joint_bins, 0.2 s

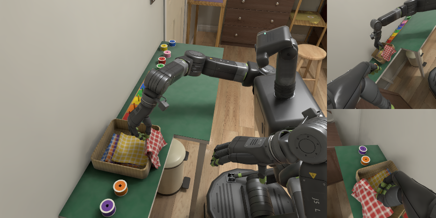R joints 115 2 -79 69 82 -81 44, 577 115 927, -20 3 -98, 89 43 -17, 0, tips 17 39 124, 21 53 124, 5 50 122, -13 63 122, -28 65 109. L joints 127 83 -43 118 123 -110 21, 286 336 1083, 0 0 -100, -86 52 0, 96, tips 15 12 123, 21 -106 124, 4 -106 125, -13 -107 122, -28 -104 102. Torso joints 131. Base. Camera 446 702 1598, 7 -74 -67, -100 -9 -1

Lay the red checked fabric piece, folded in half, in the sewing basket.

124 124 128 113 130 129 119 0 128 128 128 128 128 128 128 128 128 128 128 128 128 128 128 128 128 128 128 128 128 128 255 128 128 128 128 128 128 128 128 128 128 128 128 128 128 128 128 128 128 128
